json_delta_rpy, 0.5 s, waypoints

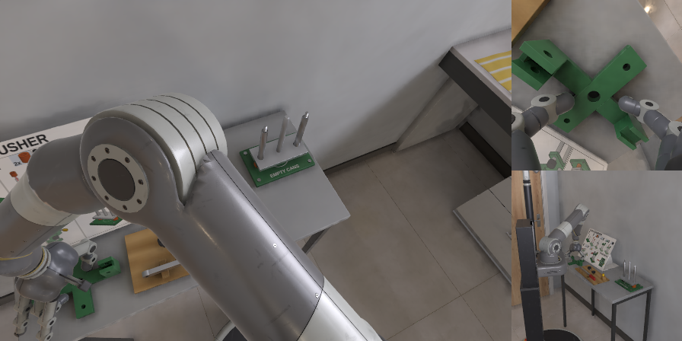R 303 539 27, -3 1 -100, -90 44 3, 57, tips 0 -41 166, 30 125 157, 0 39 167, -30 124 157. Base. Camera 169 170 804, 49 -8 -87, -4 -100 7

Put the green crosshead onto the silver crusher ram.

{"arm": {"position": {"x": -0.1, "y": -0.7, "z": -13.2}, "rotation": {"roll": 0.2, "pitch": -0.2, "yaw": 0.0}, "grip": 0.33, "thumb": {"thumb_x": 0.0, "thumb_y": 0.8, "thumb_z": -1.4}, "index": {"index_x": 0.0, "index_y": 0.1, "index_z": -0.1}, "middle": {"middle_x": 0.0, "middle_y": -8.0, "middle_z": -7.0}, "ring": {"ring_x": 0.0, "ring_y": -0.1, "ring_z": -0.7}}, "base": {"forward": 0.1, "left": 0.0, "turn_left": 0.0}}
